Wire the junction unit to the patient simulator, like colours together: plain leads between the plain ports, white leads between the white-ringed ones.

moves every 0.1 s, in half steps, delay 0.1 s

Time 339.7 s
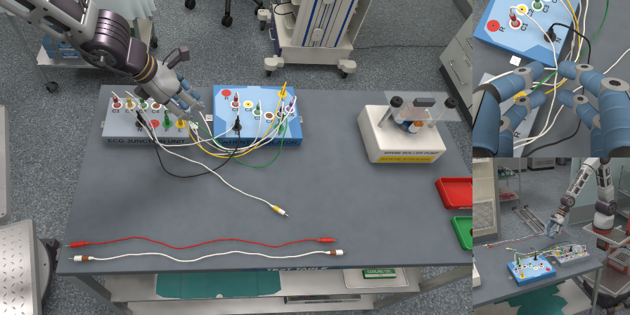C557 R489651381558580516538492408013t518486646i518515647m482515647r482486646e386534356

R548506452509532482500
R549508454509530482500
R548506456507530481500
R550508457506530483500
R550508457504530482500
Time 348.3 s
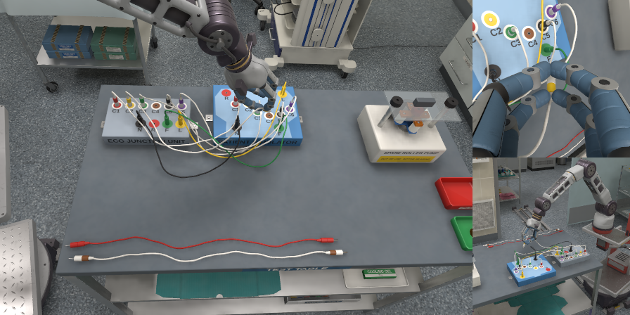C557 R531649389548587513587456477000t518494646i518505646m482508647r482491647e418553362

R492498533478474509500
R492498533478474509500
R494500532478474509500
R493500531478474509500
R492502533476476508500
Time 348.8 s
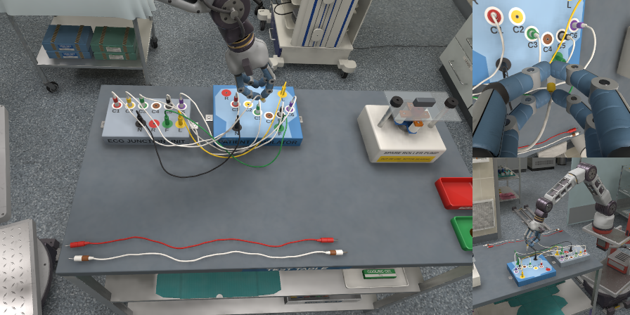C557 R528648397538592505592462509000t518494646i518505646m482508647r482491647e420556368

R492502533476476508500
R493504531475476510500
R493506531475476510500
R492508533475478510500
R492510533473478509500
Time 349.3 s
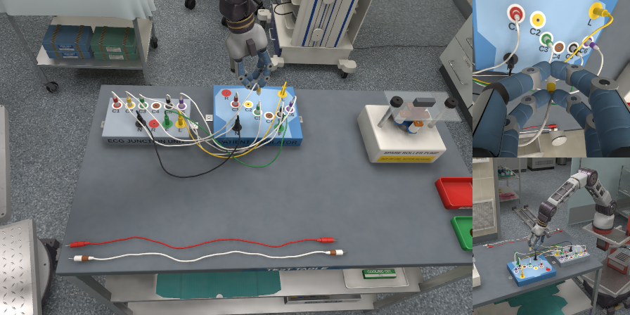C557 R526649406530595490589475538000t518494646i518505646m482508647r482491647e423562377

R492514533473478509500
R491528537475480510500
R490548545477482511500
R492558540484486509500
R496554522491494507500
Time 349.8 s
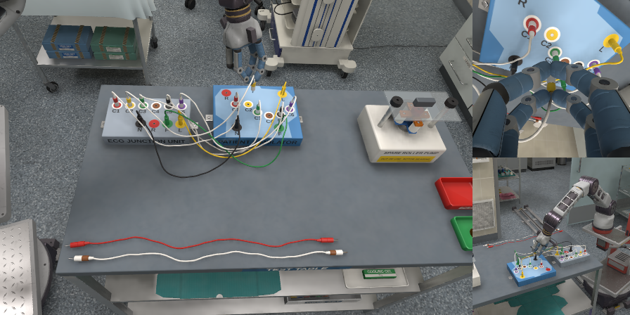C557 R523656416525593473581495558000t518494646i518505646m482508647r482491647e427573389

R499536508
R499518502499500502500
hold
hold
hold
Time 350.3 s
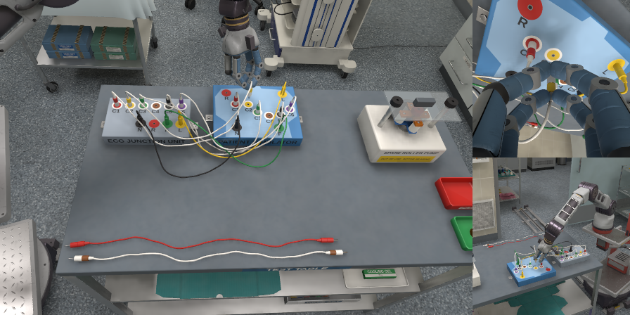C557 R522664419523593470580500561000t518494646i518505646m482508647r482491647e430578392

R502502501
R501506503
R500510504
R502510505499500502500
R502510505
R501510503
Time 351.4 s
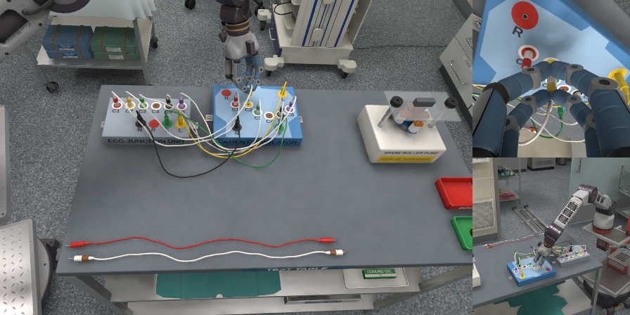C557 R523670420522593470580501560000t518494646i518505646m482508647r482491647e431582394

R500510500
R500510500
R500512500
R500512500
R500510500
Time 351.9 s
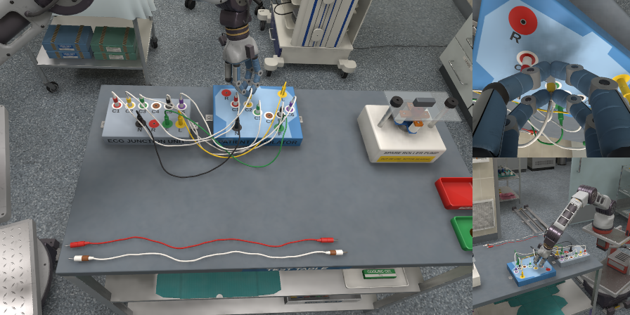C557 R523673420522593470580501560000t518494646i518505646m482508647r482491647e432583394

R500514500
R500516500
R500516500
R498518499t500505498i500492496m500488495r500513495
R498522499t500504498i500493497m500489496r500511496
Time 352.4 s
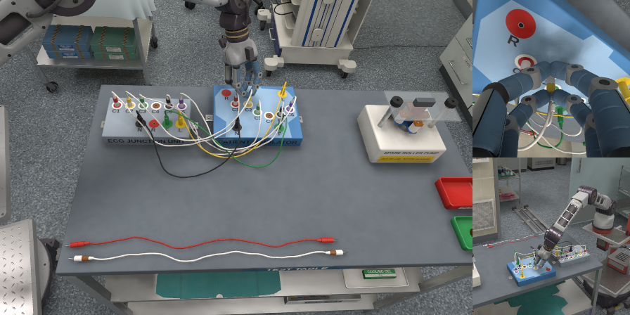C557 R523674420523592469580501560000t518494646i518505646m482508647r482491647e432584394

R500524500
R501526498
hold
hold
R502502501500500500500
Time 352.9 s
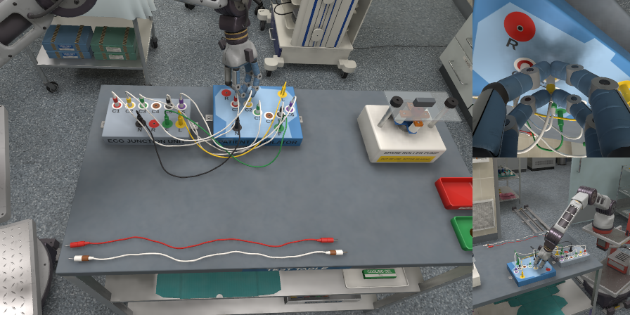C557 R523676420523592469580501560000t518493646i518505646m482508647r482491647e432584395

hold
Rt500505498m500489495r500512495
Rt500506497i500491496m500488494r500514494
Rt500507497i500490495m500487494r500515493
R500500500500500500500t500508497i500489495m500486494r500517493
Rt500508496i500488494m500485493r500517492
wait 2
Rt500507497i500489495m500485493r500516493
Rt500502498i500495497m500492495r500510495
Rt500495500i500504499m500502498r500500498
Rt500492501i500509501m500507500r500495500
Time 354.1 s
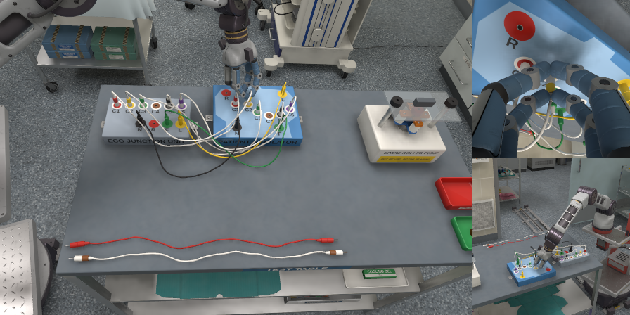C557 R523675420523592468580501560000t518493646i518505646m482508647r482491647e432584395

Rm500507500r500495499
Rr500495500
Rr500496500
hold
R497494501502500501500r500497500
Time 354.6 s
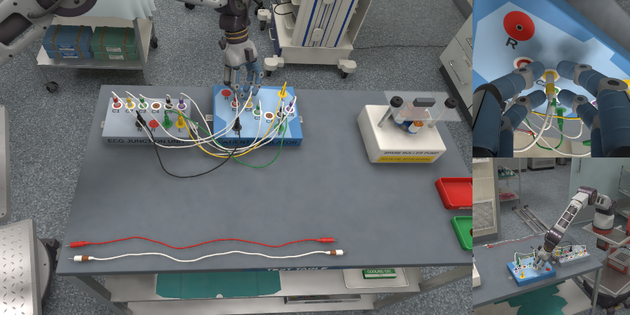C557 R523675420523592469580501560012t518486647i518514647m482515646r482485646e432584395

R491478507504498500500
R485458512507500494500
R486436508511506487500r500499501
R494430493517512483500r500501500
R504438478522518480500r500502500
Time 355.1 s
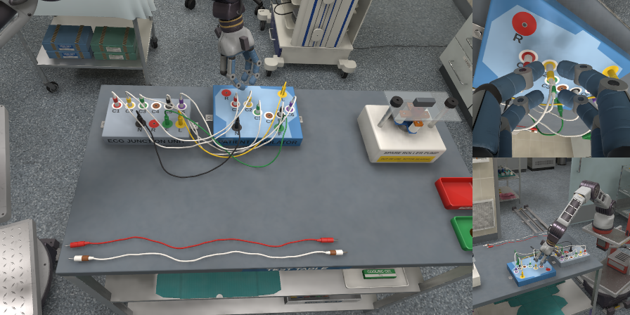C557 R521665422528592475581491558012t518486647i518514647m482515646r482483647e427576393

R513456466521522482500r500502500
R519472456521524484500
R523484449521524484500r500501500
R524488447521524484500
R522492446520524486500
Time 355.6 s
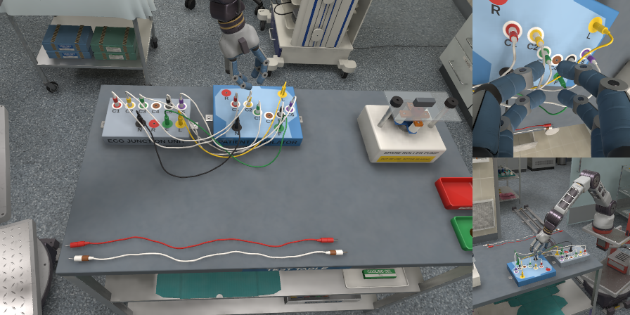C557 R526655411539591486588468536012t518486647i518514647m482515646r482485647e422563382

R522496446522526487500
R524496447522526487500
R522498446520524486500
R522498446520524486500
R523498444522526487500
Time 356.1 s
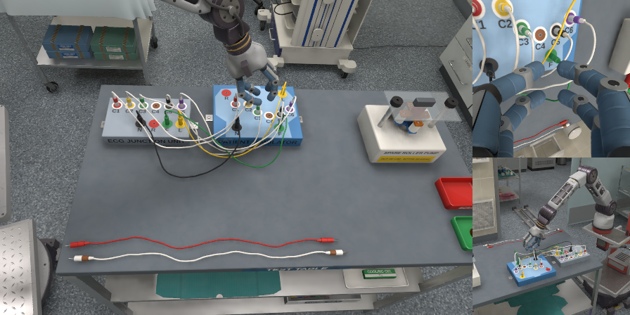C557 R532654398547588494588453510012t518486647i518514647m482515646r482485647e421559373

R523500444522526487500
R522500446522524487500
R522500446522524487500
R521500444522524487500
R521500444522524487500
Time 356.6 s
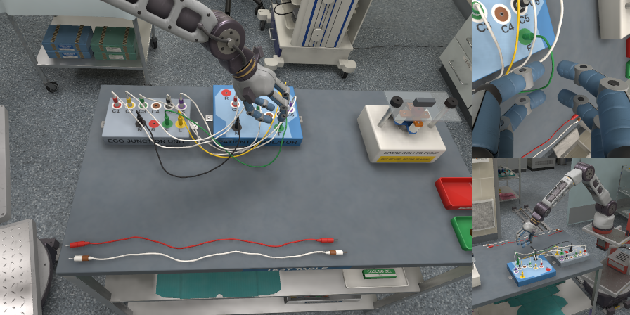C557 R539654382558582500579444475012t518486647i518514647m482515646r482485647e422557364

R521502444522524487500
R521502444522524487500
R521502444522524487500
R521502444523522485500
R519502443523522485500
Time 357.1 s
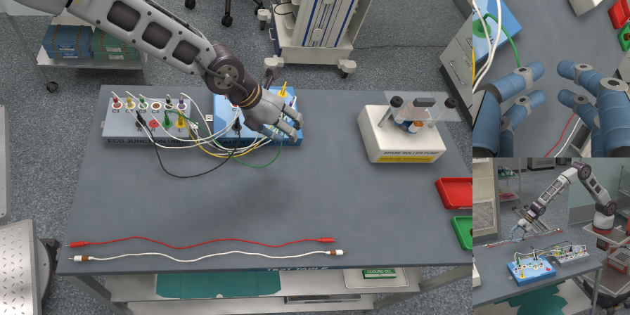C557 R545654366568574503563444447012t518486647i518514647m482515646r482485647e423556356

R520504441525522486500
R520506439525522486500
R521506437525524486500
R521508437527522484500
R521512437527520484500
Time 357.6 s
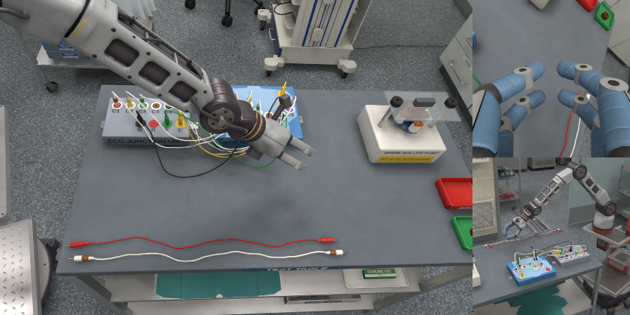C557 R551655350578563503542452423012t518486647i518514647m482515646r482485647e426558349

R520514439527520484500
R520518441526520486500
R520522441526520486500
R521526444527520484500
R521532444528520483500
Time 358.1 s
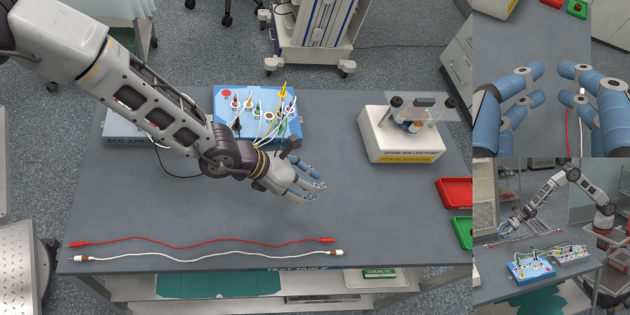C557 R557659334586551503520471406012t518486647i518514647m482515646r482485647e431564340

R519538447527518484500
R518544451527516484500
R519556456527514484500
R519574460523512489500
R518582468515508495500
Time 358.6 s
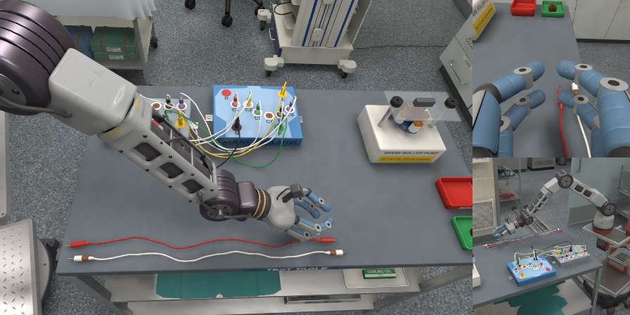C557 R562672321592538501503495400012t518486647i518514647m482515646r482485647e440577332

R513570481507504498500
R509546493502502501500
R504522500
hold
hold
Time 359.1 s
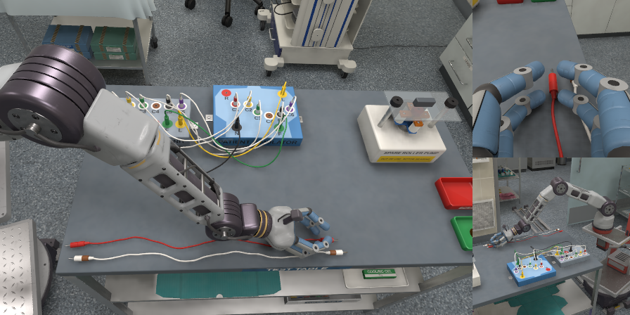C557 R565686317593538500500500400012t518486647i518514647m482515646r482485647e446590329

hold
R500498500
R503496497
R506492496500498500500
R508492495
R506496496
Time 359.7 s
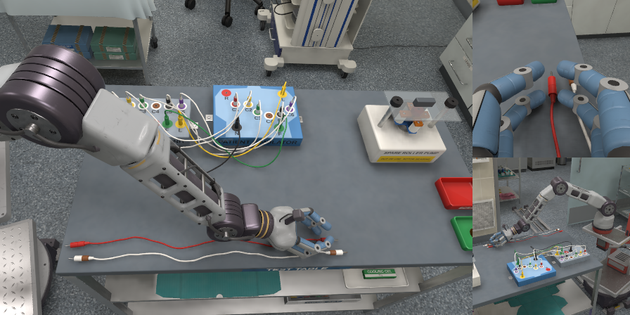C557 R566684316593538501501500400012t518486647i518514647m482515646r482485647e446590329

R501506498
R500510500
R500512500
R500510500
R500510500
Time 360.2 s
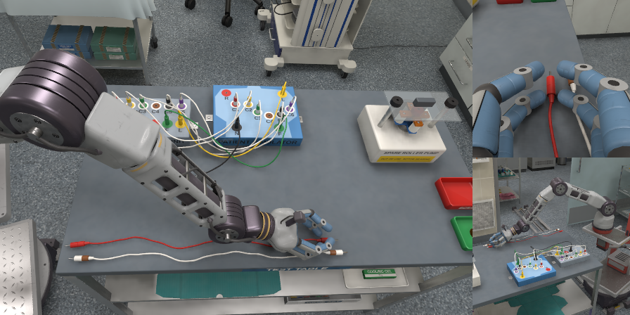C557 R566686316593538501501500400012t518486647i518514647m482515646r482485647e447591328

R500510500
R500512500
R500500500
Rm500499501
hold
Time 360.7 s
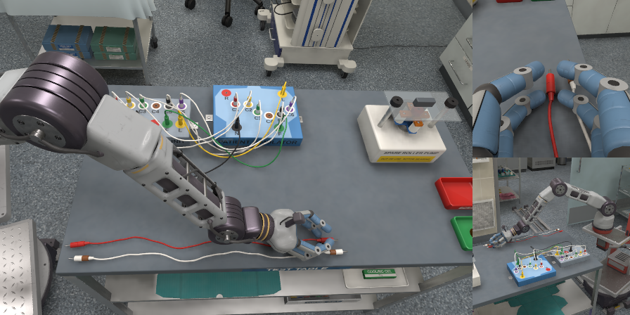C557 R566687316593538501501500400012t518486647i518514647m482515646r482485647e447592328

hold
hold
hold
Rt500503500i500497500m500496500r500503500
Rt500505500i500495500m500494500r500505500
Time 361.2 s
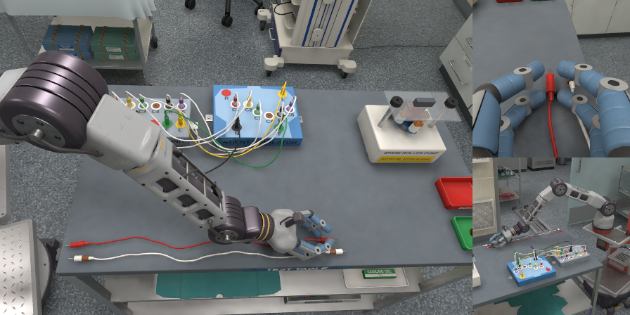C557 R566687316593538501501500400012t518486647i518514647m482514647r482485647e447592328

Rt500505500i500495500m500494499r500505500
Rt500505500i500495500m500493499r500505500
Rt500505500i500495500m500494499r500505500
Rt500505500i500494500m500499500r500500499
Rt500506500i500494500r500500499
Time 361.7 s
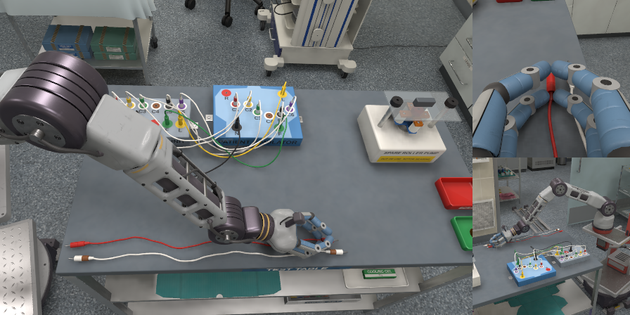C557 R566687316593538501501500400000t518493647i518508647m482509648r482490648e447592328

Rt500506499i500493499
R500502500t500505497i500493496m500493497r500507498
Rt500508496i500487494m500487495r500513496
Rt500511494i500483491m500482493r500517494
Ri500483492m500483493
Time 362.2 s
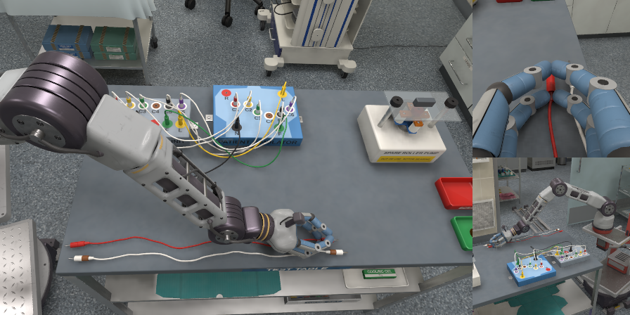C557 R566687316593538501501500400000t518495647i518506648m482508647r482491647e447592328

Rr500515493
Rt500511495
hold
Rr500515493
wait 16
R497486503
R489468507
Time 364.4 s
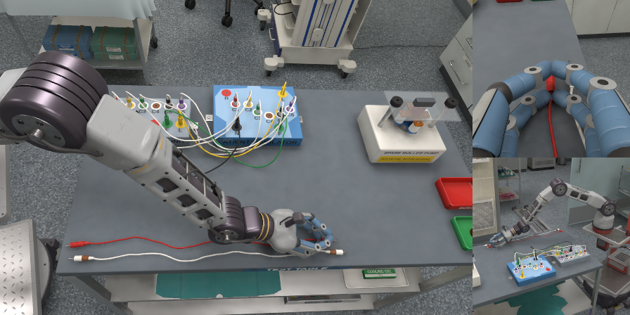C557 R566687316593538501501500400000t518495647i518506648m482508647r482491647e447592328

R480444520494496504500
R472434535486492508500
R471438543481488512500
R477454545477488517500
R479462545475486516500
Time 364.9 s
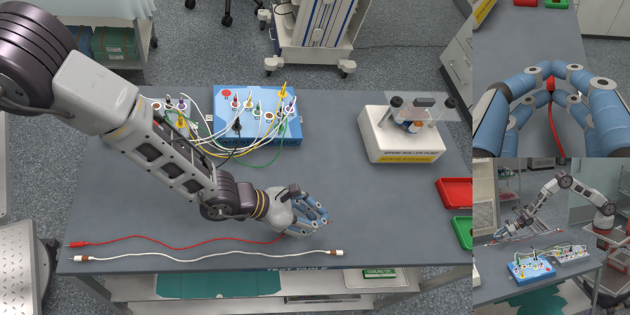C557 R560672324590544502508489401000t518495647i518506648m482508647r482491647e440577332

R477468549475484516500
R477472549477484517500
R478472554477484517500
R479476552475484516500
R480478554475482516500
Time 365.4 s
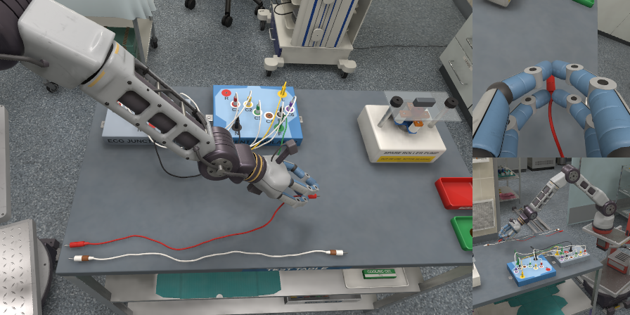C557 R554664338582557502525468408000t518495647i518506648m482508647r482491647e433566341

R480480554477482515500
R478482554477480515500
R476484559477478517500
R475484561477478517500
R475484561477478515500
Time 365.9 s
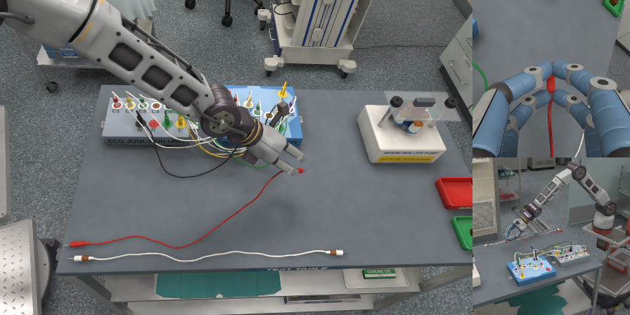C557 R547659353572569502546454424000t518495647i518506648m482508647r482491647e427559349

R475486561477478515500
R475488561477478515500
R476488559477476515500
R476488559477476515500
R476488559477476515500
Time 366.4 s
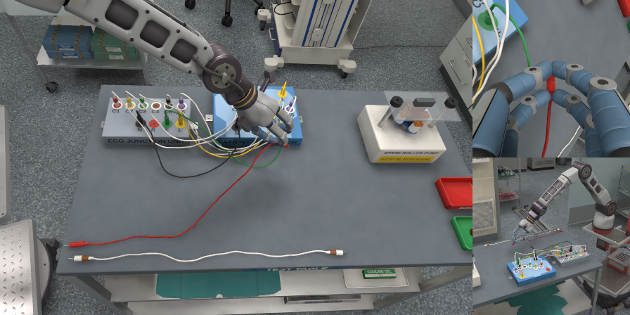C557 R540656369562579500567447448000t518495647i518506648m482508647r482491647e422556357

R474488559479476516500
R475488557479476516500
R475490557479476516500
R475490557480476514500
R473490556480476514500
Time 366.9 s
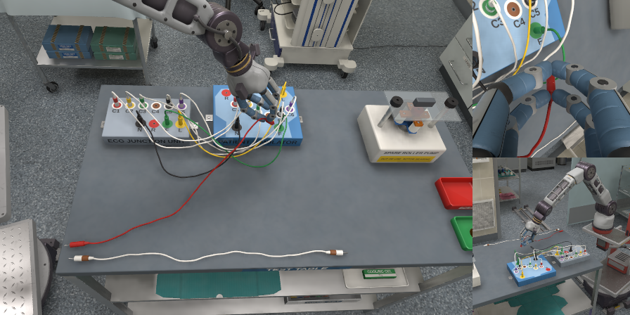C557 R532653385551586495583450476000t518495647i518506648m482508647r482491647e420555365

R473490556479474516500
R473492556479474516500
R473492556479476516500
R471492555479476516500
R471494555479474516500
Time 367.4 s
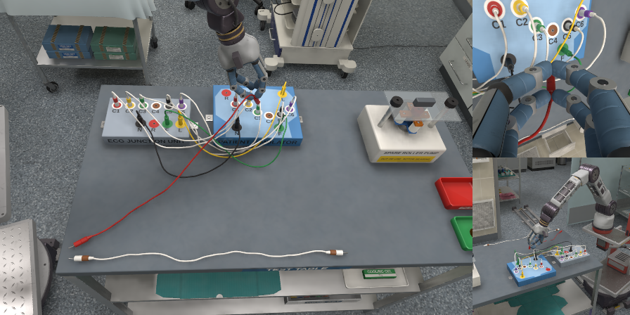C557 R524651400540591488592460506000t518495647i518506648m482508647r482491647e418556373

R471494555480474514500
R471496555482476515500
R472498553481476516500
R472502553480476518500
R469508555480476518500
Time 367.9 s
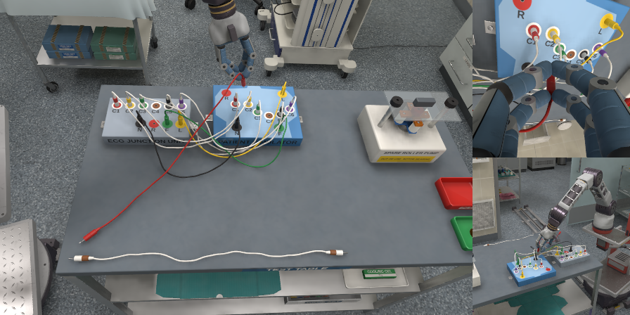C557 R516650414531593479591477534000t518495647i518506648m482508647r482491647e418560383

R469518555481476516500
R469538555483480517500
R472558552486484516500
R484560532491490512500
R493546514495496507500
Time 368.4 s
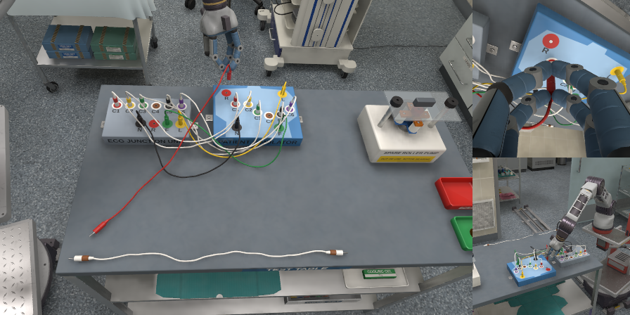C557 R507660429521593469585498553000t518495647i518506648m482508647r482491647e420570395

R499526502
R499510502
hold
hold
hold
hold
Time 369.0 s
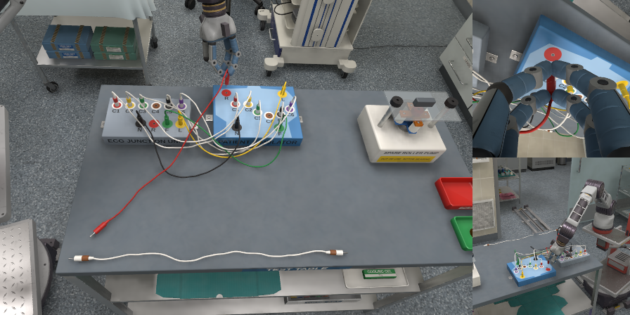C557 R507664429520593468584501554000t518495647i518506648m482508647r482491647e422574398

hold
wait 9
R501504503
R501508503
R500512504
R500510504503500499500
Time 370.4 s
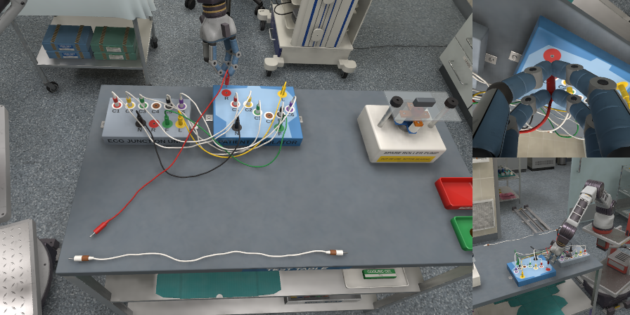C557 R507665430520593468584501554000t518495647i518506648m482508647r482491647e422574398

R500510504
R500508500
R500512500
R500510500
R500510500
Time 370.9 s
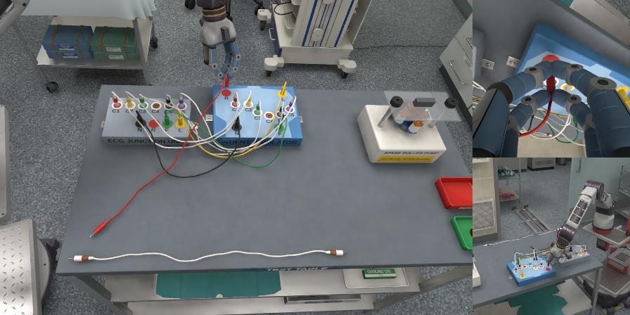C557 R507668430520593469584500554000t518495647i518506648m482508647r482491647e423575399

R500510500
R500512500
R500512500
R500508500
R500506500
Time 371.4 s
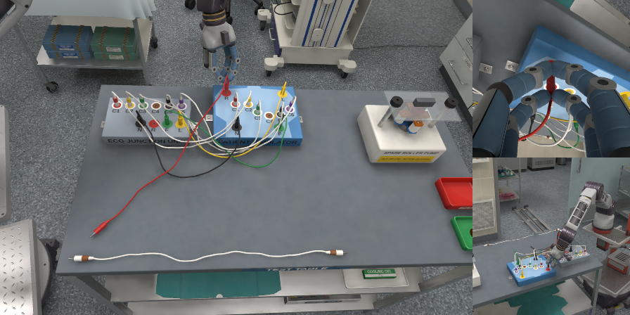C557 R507671430520593469584500554000t518495647i518506648m482508647r482491647e423576399

R500504500
R500504500
R500504500
R500506500
hold
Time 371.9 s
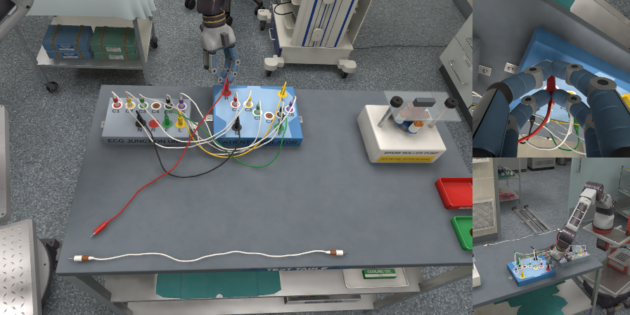C557 R507672430520593469584500554000t518495647i518506648m482508647r482491647e424577399

R500506500
R500506500
R500506500
R500504500
hold
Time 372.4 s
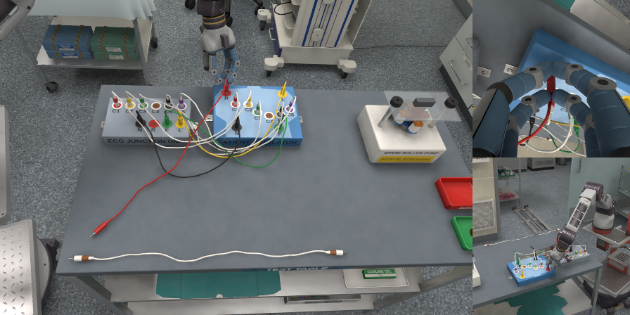C557 R507673430520593469584500554000t518495647i518506648m482508647r482491647e424577399

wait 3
R500506500
R500510500
R500512500
R501514498
R501516498t500510495i500485492m500485493r500514494
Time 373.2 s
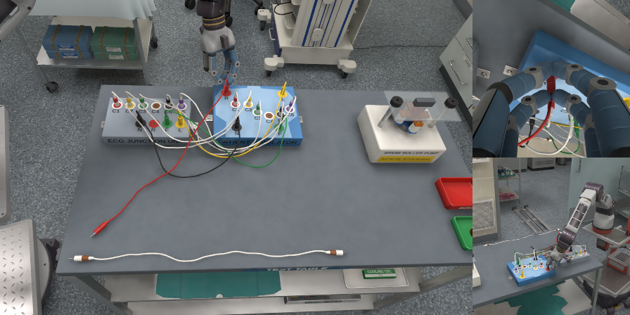C557 R507674430520593469584499554000t518495647i518506648m482508647r482492647e424577400

R501516498t500508496i500487494m500488494r500511495
R500516500t500507497i500488495m500489495r500510496
R500518500
R500520500
R501524498m500489496
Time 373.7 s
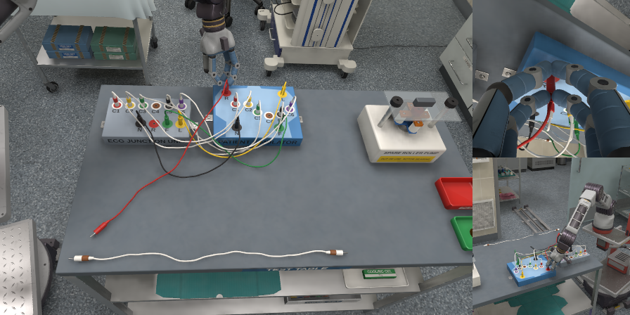C557 R507676431521593469584499554000t518495647i518506648m482508647r482491646e424578400

R501528498
R501530498
hold
hold
R502502501500500500500
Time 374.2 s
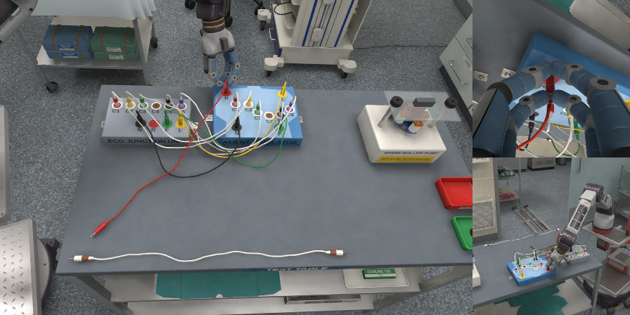C557 R507676431521592468584499553000t518495647i518506648m482507646r482490646e424579400

hold
hold
hold
R500500500500500500500
hold
